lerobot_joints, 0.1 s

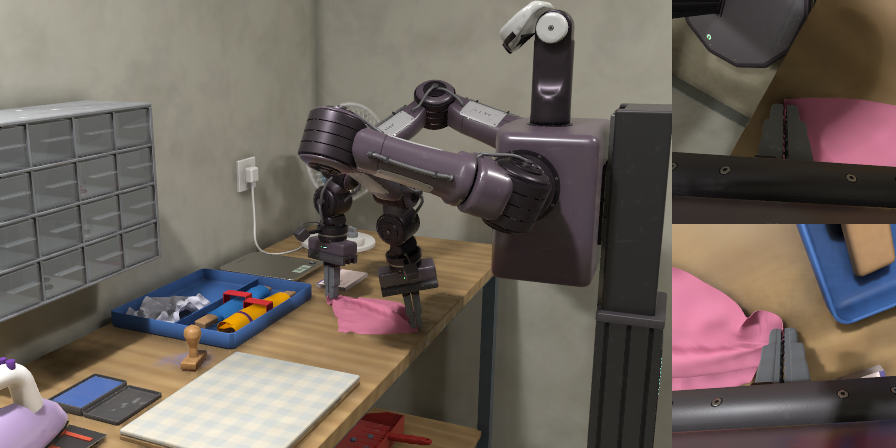R joints 111 14 -124 88 -58 22 -83, 515 -51 842, 0 5 -100, 93 -37 -2, 2. L joints 112 28 -118 132 -54 9 123, 289 45 842, -13 -16 -98, 91 37 -18, 2. Torso joints 649. Base. Camera -156 1450 1405, 39 -89 -24, -92 -40 -1
{"right_j1.pos": 110.7, "right_j2.pos": 13.7, "right_j3.pos": -124.5, "right_j4.pos": 88.4, "right_j5.pos": -58.0, "right_j6.pos": 21.6, "right_j7.pos": -83.1, "right_grip.pos": 2, "left_j1.pos": 112.0, "left_j2.pos": 28.0, "left_j3.pos": -118.3, "left_j4.pos": 131.7, "left_j5.pos": -53.7, "left_j6.pos": 8.9, "left_j7.pos": 123.4, "left_grip.pos": 2, "t1.pos": 649.0, "forward.pos": 0.0, "left.pos": 0.0, "turn_left.pos": 0.0}

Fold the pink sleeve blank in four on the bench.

{"right_j1.pos": 110.0, "right_j2.pos": 11.3, "right_j3.pos": -123.5, "right_j4.pos": 86.5, "right_j5.pos": -58.5, "right_j6.pos": 21.9, "right_j7.pos": -80.9, "right_grip.pos": 0, "left_j1.pos": 114.1, "left_j2.pos": 32.2, "left_j3.pos": -121.3, "left_j4.pos": 133.5, "left_j5.pos": -52.9, "left_j6.pos": 9.0, "left_j7.pos": 119.3, "left_grip.pos": 3, "t1.pos": 648.3, "forward.pos": -0.2, "left.pos": 0.0, "turn_left.pos": 0.0}
